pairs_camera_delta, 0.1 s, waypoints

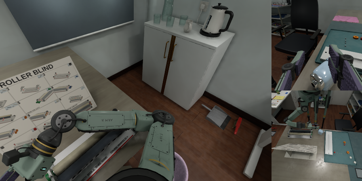R -338 291 312, -45 79 -41, -88 -33 34, 46. Base. Head 2 45. Camera 1344, 0 -71 -70

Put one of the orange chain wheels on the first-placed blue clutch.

position x=+0 y=+0 z=+0 rotation rx=+0.7 ry=-0.1 rz=+0.0 | base forward=-4 left=+11 turn_left=+2.2 | head pan=+0.1 tilt=+0.1
